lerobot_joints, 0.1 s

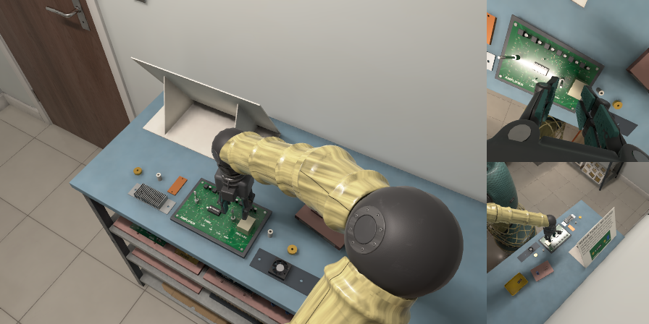R joints 148 24 29 115 -44 -54 53, 652 -147 106, 0 0 -100, -12 -99 0, 42. Torso joints 523. Base. Camera 129 -306 997, 59 15 -79, 22 -98 -3
{"j1.pos": 147.8, "j2.pos": 23.9, "j3.pos": 29.2, "j4.pos": 114.9, "j5.pos": -44.1, "j6.pos": -53.6, "j7.pos": 52.6, "grip.pos": 38, "t1.pos": 523.4, "forward.pos": 0.0, "left.pos": 0.0, "turn_left.pos": 0.0}

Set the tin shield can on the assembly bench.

{"j1.pos": 149.5, "j2.pos": 23.6, "j3.pos": 25.9, "j4.pos": 116.2, "j5.pos": -43.4, "j6.pos": -52.0, "j7.pos": 60.5, "grip.pos": 38, "t1.pos": 523.1, "forward.pos": 0.0, "left.pos": 0.0, "turn_left.pos": 0.0}
